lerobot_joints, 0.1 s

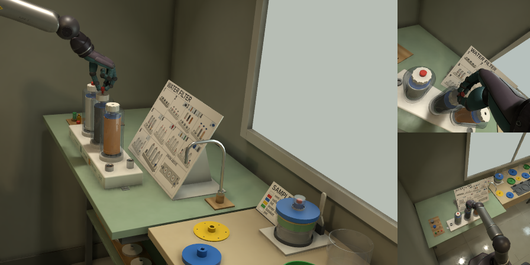R joints -34 17 -43 96 25 33 -19, 592 7 262, 4 0 -100, 100 -1 4, 7, tips 15 35 124, 24 56 126, 6 59 125, -10 42 56, -22 41 51. Torso joints 627. Base. Camera 90 -1597 744, 46 82 -35, 89 -46 8
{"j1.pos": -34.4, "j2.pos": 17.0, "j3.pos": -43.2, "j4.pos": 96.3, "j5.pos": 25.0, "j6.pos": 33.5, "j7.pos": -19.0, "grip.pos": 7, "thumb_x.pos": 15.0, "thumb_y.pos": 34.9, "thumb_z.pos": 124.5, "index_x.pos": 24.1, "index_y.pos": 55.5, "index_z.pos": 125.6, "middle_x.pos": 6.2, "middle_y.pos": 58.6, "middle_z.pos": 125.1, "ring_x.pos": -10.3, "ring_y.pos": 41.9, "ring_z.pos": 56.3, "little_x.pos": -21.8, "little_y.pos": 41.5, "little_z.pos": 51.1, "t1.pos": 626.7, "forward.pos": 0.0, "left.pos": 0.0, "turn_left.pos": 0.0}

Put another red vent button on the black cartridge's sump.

{"j1.pos": -34.0, "j2.pos": 17.3, "j3.pos": -42.8, "j4.pos": 96.8, "j5.pos": 25.5, "j6.pos": 32.8, "j7.pos": -19.5, "grip.pos": 0, "thumb_x.pos": 16.5, "thumb_y.pos": 48.3, "thumb_z.pos": 120.1, "index_x.pos": 22.1, "index_y.pos": 49.8, "index_z.pos": 122.9, "middle_x.pos": 5.7, "middle_y.pos": 53.0, "middle_z.pos": 122.5, "ring_x.pos": -10.5, "ring_y.pos": 42.1, "ring_z.pos": 56.2, "little_x.pos": -21.1, "little_y.pos": 40.7, "little_z.pos": 51.6, "t1.pos": 626.7, "forward.pos": -0.1, "left.pos": 0.0, "turn_left.pos": 0.0}
